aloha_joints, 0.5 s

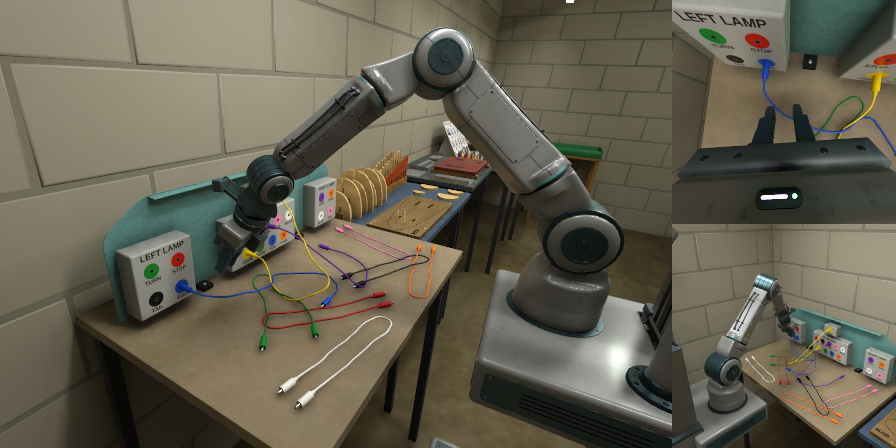R joints -6 41 24 94 -53 27 56, 676 228 125, 49 7 -87, 15 -99 0, 23. Torso joints 557. Base. Camera 173 723 492, 42 -83 -37, -88 -46 4
[-0.108, 0.715, 0.411, 1.641, -0.928, 0.468, 0.982, 0.21, 0.557, 0.000, 0.000, 0.000]

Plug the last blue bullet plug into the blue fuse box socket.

[0.602, 0.704, 0.971, 1.969, -0.654, 0.374, -0.157, 0.28, 0.556, 0.000, 0.000, -0.001]
